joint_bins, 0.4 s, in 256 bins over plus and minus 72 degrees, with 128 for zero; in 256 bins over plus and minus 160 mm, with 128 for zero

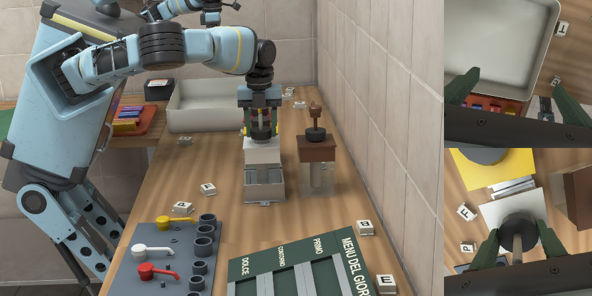R joints 139 42 -118 100 -74 76 147, 518 -239 176, 0 0 -100, 100 -10 0, 54. L joints 122 78 -72 117 104 -112 41, 383 404 291, 0 0 -100, -2 -100 0, 110. Torso joints 424. Base. Camera 481 -1792 684, -4 94 -33, 100 2 -6

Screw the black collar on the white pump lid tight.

129 127 127 127 129 128 149 151 128 128 128 128 128 128 128 255 128 128 128 128
